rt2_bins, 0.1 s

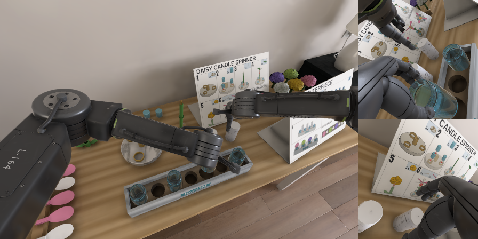R 533 -241 181, 0 0 -100, 96 -27 0, 76, tips 13 -5 105, 20 84 106, 6 83 105, -8 34 55, -18 33 50. L 394 -143 183, 0 0 -100, -86 50 0, 41, tips 13 -13 104, 20 -66 105, 5 -67 105, -8 -35 47, -18 -35 42. Base. Head -6 49. Camera 132 -10 675, 65 -6 -76, -10 -99 0

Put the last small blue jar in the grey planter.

0 128 128 128 128 128 128 16 128 128 128 128 128 128 128 128 128 128 128 128 128 128 128 127 128 122 128 128 128 171 128 128 128 128 128 128 128 128 128 128 128 128 128 128 128 128 128 128 128 128
